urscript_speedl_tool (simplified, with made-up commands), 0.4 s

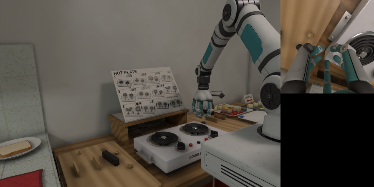R 345 331 1042, -1 100 -1, -99 -1 -15, 38, tips 0 -27 147, 25 -8 147, 16 22 147, -16 22 147, -26 -8 147. Base. Camera 446, -1 18 98, 100 5 0

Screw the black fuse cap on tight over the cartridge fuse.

speedl(in_tool([-0.217, -0.126, 0.019, 0.01, -0.01, -0.30]), a=5)
rq_move(194)
set_thumb([0.000, 0.000, 0.000])
set_index([0.000, 0.000, 0.000])
set_middle([0.000, 0.000, 0.000])
set_ring([0.000, 0.000, 0.000])
set_little([0.000, 0.000, 0.000])
set_base([0.000, 0.000, 0.000])
